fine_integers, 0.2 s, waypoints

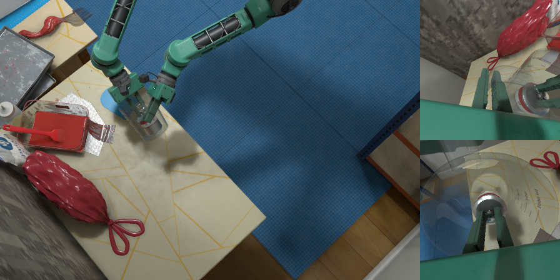R 485 20 152, 27 73 -62, 94 -33 1, 19. L 528 72 247, 94 7 -33, -22 -62 -75, 9. Base. Camera 859 553 1779, -25 -17 -95, -54 84 -1
48512,2004,15188,-20035,-14242,-9764,1873,52779,7160,24684,-19933,9076,-13650,898,0,0,0

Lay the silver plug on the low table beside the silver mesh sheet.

48276,1259,16087,-20048,-14396,-9634,0,52793,7157,24800,-19892,9072,-13679,1,49,10,-1
